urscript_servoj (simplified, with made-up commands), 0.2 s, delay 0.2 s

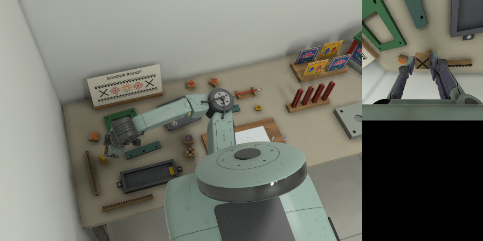R joints 19 95 -78 125 -98 87 -153, 566 330 97, 26 26 -93, -96 20 -21, 35. Torso joints 617. Base. Camera -202 252 1446, 53 -13 -84, -21 -98 2
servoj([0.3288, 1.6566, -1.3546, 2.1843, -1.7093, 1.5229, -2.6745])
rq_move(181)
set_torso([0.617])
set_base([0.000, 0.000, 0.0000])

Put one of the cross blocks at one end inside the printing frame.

servoj([0.4078, 1.6403, -1.2848, 2.3208, -1.4582, 1.6240, -2.7916])
rq_move(255)
